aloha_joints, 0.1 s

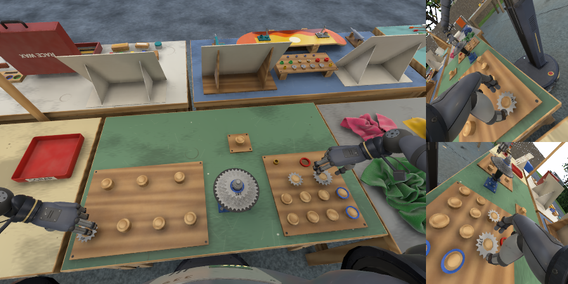R joints 26 70 -52 70 124 -66 -106, 407 -460 68, 1 4 -100, 15 99 4, 59, tips 15 10 125, 23 84 125, 6 84 125, -10 40 66, -21 39 59. L joints -27 65 1 97 -77 74 73, 277 402 68, 0 -4 -100, 16 99 -4, 51, tips 15 -14 124, 24 -80 126, 7 -80 125, -9 -40 66, -21 -39 59. Torso joints 849. Base. Head -5 55. Camera 122 -6 720, 57 -5 -82, -8 -100 0
[-0.466, 1.135, 0.017, 1.695, -1.340, 1.292, 1.279, 0.53, 0.015, -0.014, 0.124, 0.024, -0.080, 0.126, 0.007, -0.080, 0.125, -0.009, -0.040, 0.066, -0.021, -0.039, 0.059, 0.448, 1.221, -0.902, 1.216, 2.157, -1.148, -1.853, 0.61, 0.015, 0.010, 0.125, 0.023, 0.084, 0.125, 0.006, 0.084, 0.125, -0.010, 0.040, 0.066, -0.021, 0.039, 0.059, 0.849, 0.000, 0.000, 0.000, -0.079, 0.960]

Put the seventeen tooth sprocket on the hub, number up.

[-0.463, 1.135, 0.016, 1.694, -1.340, 1.292, 1.280, 0.53, 0.015, -0.014, 0.124, 0.024, -0.080, 0.125, 0.007, -0.080, 0.125, -0.009, -0.040, 0.066, -0.022, -0.039, 0.059, 0.447, 1.208, -0.903, 1.200, 2.152, -1.148, -1.860, 0.61, 0.015, 0.010, 0.125, 0.023, 0.084, 0.125, 0.006, 0.084, 0.125, -0.010, 0.040, 0.065, -0.020, 0.039, 0.059, 0.849, 0.000, 0.000, 0.000, -0.078, 0.960]
